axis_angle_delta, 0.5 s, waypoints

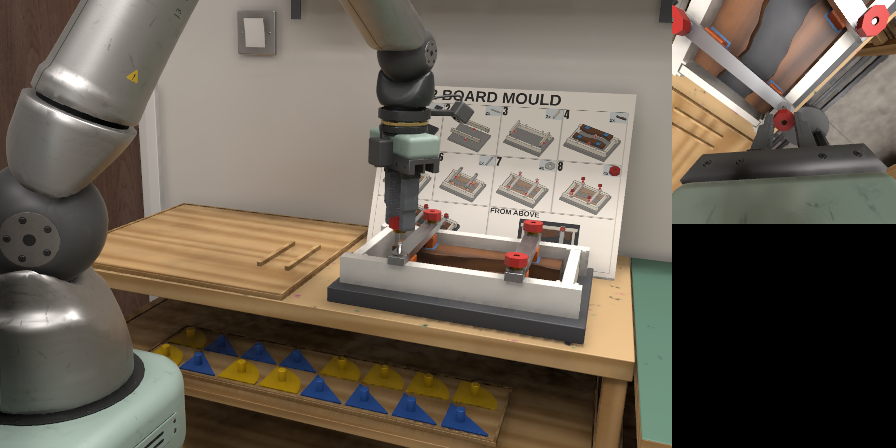R 455 -226 129, 0 0 -100, -69 -72 0, 28. Base. Camera -430 -472 375, 90 35 -27, 36 -93 2

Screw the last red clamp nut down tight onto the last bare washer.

position: 0.0 0.0 -1.3; gripper: 0.0
base: 0.0 0.0 0.0
